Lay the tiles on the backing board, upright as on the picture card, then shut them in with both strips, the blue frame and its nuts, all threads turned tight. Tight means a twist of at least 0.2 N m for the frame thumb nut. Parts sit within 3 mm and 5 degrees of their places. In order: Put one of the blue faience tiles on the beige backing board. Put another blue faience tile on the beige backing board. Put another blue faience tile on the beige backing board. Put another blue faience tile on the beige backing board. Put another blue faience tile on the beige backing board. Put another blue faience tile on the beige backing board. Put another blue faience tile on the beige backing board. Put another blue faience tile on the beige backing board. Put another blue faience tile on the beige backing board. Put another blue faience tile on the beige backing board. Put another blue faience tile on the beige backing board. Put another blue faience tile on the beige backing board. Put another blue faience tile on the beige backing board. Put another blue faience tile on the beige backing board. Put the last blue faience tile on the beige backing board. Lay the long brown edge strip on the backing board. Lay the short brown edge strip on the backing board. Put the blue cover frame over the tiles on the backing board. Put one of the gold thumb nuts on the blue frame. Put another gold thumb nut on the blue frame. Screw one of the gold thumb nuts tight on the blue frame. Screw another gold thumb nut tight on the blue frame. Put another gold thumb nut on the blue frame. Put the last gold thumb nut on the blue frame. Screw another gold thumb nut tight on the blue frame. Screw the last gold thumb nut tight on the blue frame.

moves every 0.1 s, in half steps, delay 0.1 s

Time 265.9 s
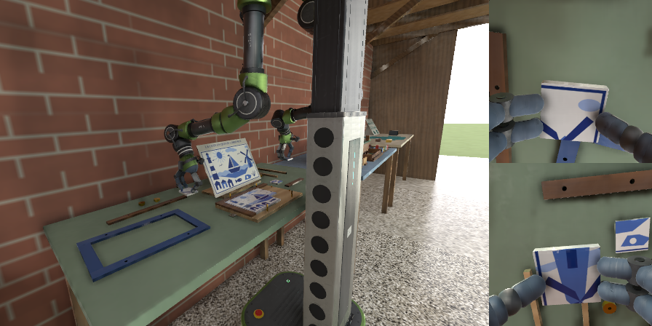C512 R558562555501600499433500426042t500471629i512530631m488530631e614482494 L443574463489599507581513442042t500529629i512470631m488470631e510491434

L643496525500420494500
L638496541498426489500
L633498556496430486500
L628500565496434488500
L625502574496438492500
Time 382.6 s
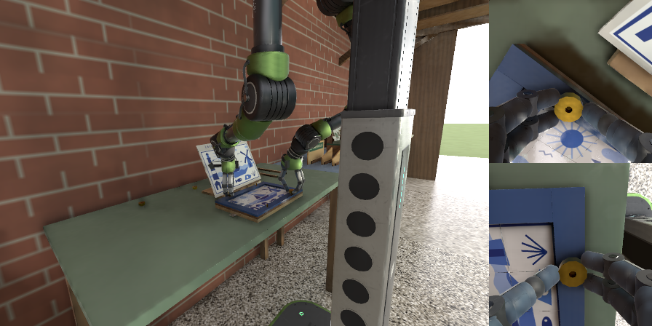C512 R548579472502600500581499442019t500481645i512518646m488518646e634478472 L482578471500600499511501599021t500520645i512482646m488482646e513491381

R501500498499484502500t500525488i500483493m500483493 L500500500502482501500t500475489i500518493m500518492
R501500498499524502500t500530484i500479491m500478490 L500500500500522500500
R503500499499552502500t500527485i500482492 L501498498500550500500t500476488i500518493m500518493
R503498499499562502500t500527485i500481492m500479491 L501498498502560501500t500473486i500520491m500519491
R503498499500580500500t500527486 L501498498502578501500t500471484i500522490m500521490
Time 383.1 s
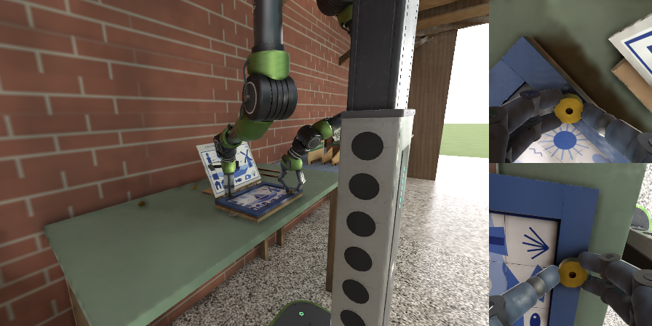C512 R547579472501600500585499447015t500484644i512515645m488515645e635478470 L482579471500600499504501600015t500517644i512484645m488486645e513491380

R503498499500604500500 L501498496500602500500t500472485
R503498499500624500500 L501498498500624500500
R503498499503634499500 L501498498501632498500m500521491
R503498497503636497500 L501498498501634498500
R503498497503636497500 L501498498501634498500
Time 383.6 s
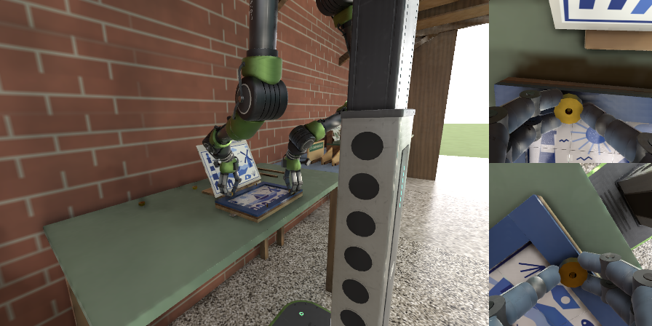C512 R548579472500600498520499402014t500484644i512515645m488516646e625482476 L482579471499600499575501566014t500517643i512485645m488486645e508491389

R501498496501634498500 L501498498501636498500
R501498496501634498500 L501498498499636497500
R501498496501634498500 L501496498499634497500
R501498496501634498500 L501496498498634499500
R501498496501634498500 L501496498498634499500
